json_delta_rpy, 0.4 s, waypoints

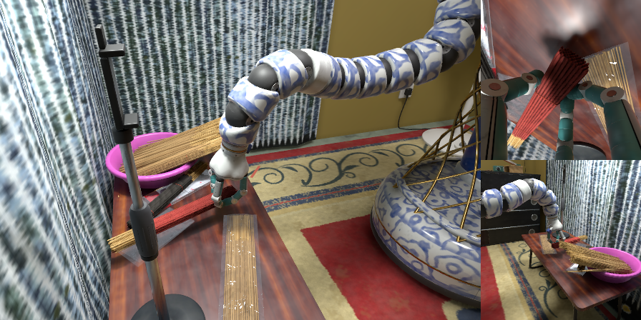R 839 -40 62, 20 -10 -98, -28 95 -15, 23, tips 0 -31 147, 5 13 140, -6 13 141. Camera 964 574 559, -23 -82 -52, -96 28 -1

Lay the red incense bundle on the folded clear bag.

{"arm": {"position": {"x": 47.3, "y": -43.8, "z": -27.1}, "rotation": {"roll": -0.2, "pitch": -0.6, "yaw": 13.5}, "grip": 0.06, "thumb": {"thumb_x": 0.0, "thumb_y": 29.7, "thumb_z": -13.0}, "index": {"index_x": -12.7, "index_y": -16.7, "index_z": -11.7}, "middle": {"middle_x": 13.7, "middle_y": -17.1, "middle_z": -12.6}}}
